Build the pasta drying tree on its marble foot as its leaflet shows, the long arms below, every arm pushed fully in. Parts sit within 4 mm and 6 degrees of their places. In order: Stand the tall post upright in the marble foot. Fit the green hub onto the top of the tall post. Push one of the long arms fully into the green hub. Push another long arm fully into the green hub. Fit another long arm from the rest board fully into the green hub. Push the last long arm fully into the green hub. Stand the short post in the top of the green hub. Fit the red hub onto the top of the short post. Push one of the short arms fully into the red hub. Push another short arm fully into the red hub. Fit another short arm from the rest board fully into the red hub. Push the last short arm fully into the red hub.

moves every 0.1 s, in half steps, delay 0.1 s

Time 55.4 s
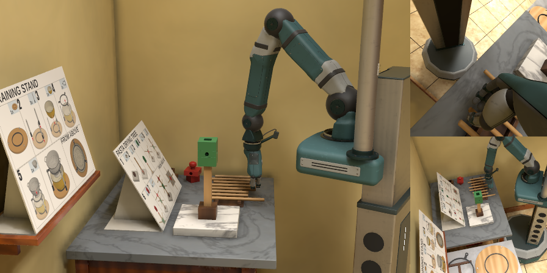C515 R550676742507580559491560420018t515530624i521564625m504563626e564531720

R495538508501502502500
R494528513
R490518511
R485508507
R490502504
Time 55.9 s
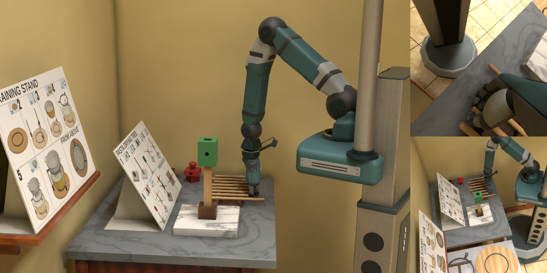C515 R549684744507580560490560421018t515530624i521564625m504563626e559538725

hold
hold
hold
Rt500505500i500495500m500494500
hold
Rt500505500i500495500m500494500
